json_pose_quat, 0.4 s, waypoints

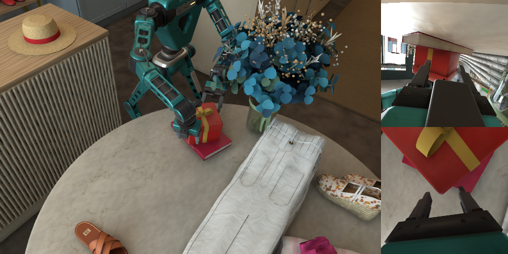R 493 -499 871, -9 28 -96, 95 31 0, 66. L 451 -277 848, 35 -88 -31, 93 37 0, 66. Camera 964 -1194 1800, -39 58 -72, 81 59 4
{"right": {"position": [0.493, -0.499, 0.871], "rotation": [0.120, -0.580, -0.800, -0.089], "gripper": 0.066}, "left": {"position": [0.451, -0.277, 0.848], "rotation": [0.487, 0.453, 0.669, -0.331], "gripper": 0.066}}

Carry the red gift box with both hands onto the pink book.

{"right": {"position": [0.459, -0.524, 0.936], "rotation": [0.074, -0.585, -0.806, -0.052]}, "left": {"position": [0.421, -0.244, 0.892]}}
